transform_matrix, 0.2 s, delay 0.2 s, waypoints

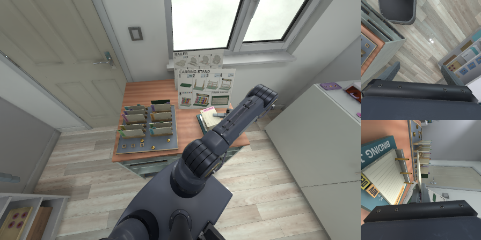R 188 -559 99, 81 56 -15, 6 17 98, 3. L 471 357 301, 0 0 -100, 0 100 0, 110. Base. Head -46 56. Camera 21 -53 755, 39 -40 -83, -72 -69 0
right matrix: -0.580 0.062 0.812 0.188 0.808 0.173 0.564 -0.559 -0.106 0.983 -0.151 0.099; gripper: 0.003
left matrix: -1.000 0.000 -0.002 0.471 0.000 1.000 0.001 0.357 0.002 0.001 -1.000 0.301; gripper: 0.110
base: 0.000 0.000 0.000
head: -0.803 0.975

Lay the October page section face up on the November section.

right matrix: -0.549 0.077 0.832 0.174 0.833 0.125 0.539 -0.564 -0.063 0.989 -0.133 0.081; gripper: 0.000
left matrix: -1.000 0.000 -0.001 0.471 0.000 1.000 0.000 0.357 0.001 0.000 -1.000 0.301
base: 0.001 0.000 0.001
head: -0.802 0.975
